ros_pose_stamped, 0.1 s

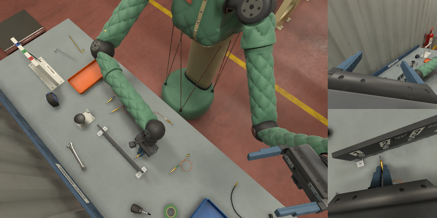R 786 256 28, 48 -5 -88, -10 -100 0, 6. L 662 596 546, 80 -59 -7, -57 -73 -37, 110. Camera 825 448 974, -28 -27 -92, -69 72 0
right_pose: {position: {x: 0.7857, y: 0.2557, z: 0.0281}, orientation: {x: 0.967, y: -0.048, z: 0.249, w: 0.013}}
right_gripper: {position: 0.0061}
left_pose: {position: {x: 0.6623, y: 0.5958, z: 0.5462}, orientation: {x: 0.639, y: -0.357, z: 0.676, w: 0.085}}
left_gripper: {position: 0.1100}

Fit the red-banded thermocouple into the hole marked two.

right_pose: {position: {x: 0.7793, y: 0.2425, z: 0.0478}, orientation: {x: 0.969, y: -0.025, z: 0.246, w: 0.005}}
right_gripper: {position: 0.0000}
left_pose: {position: {x: 0.6624, y: 0.5958, z: 0.5461}, orientation: {x: 0.639, y: -0.357, z: 0.676, w: 0.085}}
